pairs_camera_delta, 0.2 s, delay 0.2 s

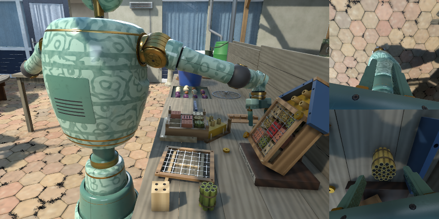R 459 66 1076, 4 99 10, 98 -6 21, 75. L -462 -117 1345, 0 94 34, 98 -7 20, 29. Base. Camera 514, 1 -94 -34

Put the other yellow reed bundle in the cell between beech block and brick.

R: position x=+0 y=+21 z=+7 rotation rx=+0.0 ry=-0.7 rz=-0.3 | L: position x=+0 y=+0 z=+0
